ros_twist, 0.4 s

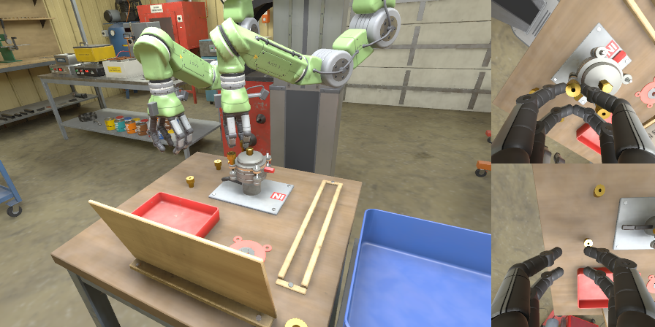R 452 -216 947, 0 0 -100, 0 100 0, 32, tips 18 -24 146, 18 24 147, -18 24 146, -18 -24 146. L 389 -44 956, 0 0 -100, 76 65 0, 15, tips 18 15 146, 18 -16 146, -18 -6 142, -18 5 142. Base. Camera 975 296 1251, -78 -42 -47, -45 89 -5

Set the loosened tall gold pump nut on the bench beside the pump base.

right_twist: {linear: {x: 0.000, y: 0.000, z: 0.000}, angular: {x: 0.00, y: 0.00, z: 0.00}}
right_gripper: {position: 0.032}
right_thumb: {thumb_x: 0.000, thumb_y: 0.000, thumb_z: 0.000}
right_index: {index_x: 0.000, index_y: 0.000, index_z: 0.000}
right_middle: {middle_x: 0.000, middle_y: 0.000, middle_z: 0.000}
right_ring: {ring_x: 0.000, ring_y: 0.000, ring_z: 0.000}
left_twist: {linear: {x: 0.015, y: 0.018, z: 0.034}, angular: {x: 0.00, y: 0.00, z: 1.13}}
left_gripper: {position: 0.000}
left_thumb: {thumb_x: 0.000, thumb_y: 0.002, thumb_z: 0.002}
left_index: {index_x: 0.000, index_y: -0.003, index_z: 0.003}
left_middle: {middle_x: 0.000, middle_y: -0.003, middle_z: 0.001}
left_ring: {ring_x: 0.000, ring_y: 0.003, ring_z: 0.001}
cmd_vel: {linear: {x: 0.000, y: 0.000}, angular: {z: 0.000}}
